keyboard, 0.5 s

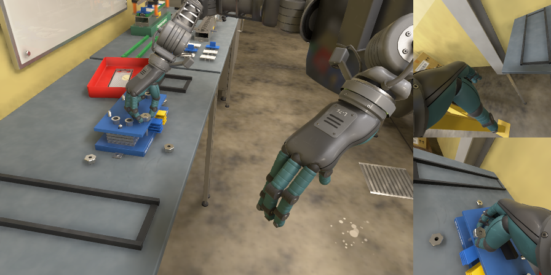R -148 447 760, 2 100 0, -84 2 -54, 20, tips 14 28 124, 25 65 126, 5 61 125, -10 42 56. L 146 304 325, 0 100 0, 85 0 53, 96, tips 15 12 123, 21 -106 124, 4 -106 125, -12 -107 122. Base. Camera 533, 3 56 83, 100 -5 0

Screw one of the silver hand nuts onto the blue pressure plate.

R> a1 w1 i1 e56 x15 thumb 1 0 -1 ring 0 1 -1
